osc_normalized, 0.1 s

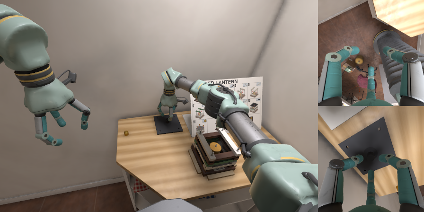R 651 -299 72, -1 0 -100, -36 93 0, 43, tips 0 -29 147, 26 15 147, -25 15 146. L 451 109 316, 0 0 -100, 0 -100 0, 63, tips 0 40 147, 35 -20 147, -35 -20 147. Base. Camera 109 -31 606, 74 -29 -61, -36 -93 0

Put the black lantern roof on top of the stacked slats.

[0.001, -0.004, -0.001, 0.000, 0.000, 0.000, 0.40, 0.000, 0.000, 0.000, 0.000, 0.000, 0.000, 0.000, 0.000, 0.000, -0.002, 0.001, 0.001, 0.000, 0.000, 0.000, 0.10, 0.000, 0.000, 0.000, 0.000, 0.000, 0.000, 0.000, 0.000, 0.000, 0.000, 0.000, 0.000]
